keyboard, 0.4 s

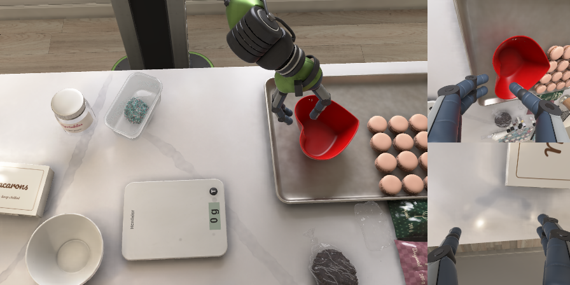R -580 846 370, 0 100 0, 5 0 -100, 126, tips 0 -75 146, 12 74 147, -12 74 147. L 196 768 433, 23 95 -20, 97 -24 -5, 35, tips 0 27 146, 12 -26 147, -12 -26 146. Camera 1791, 1 90 43, 100 -1 0

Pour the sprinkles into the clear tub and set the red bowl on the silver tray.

L> a5 r33 w4 thumb 0 1 0
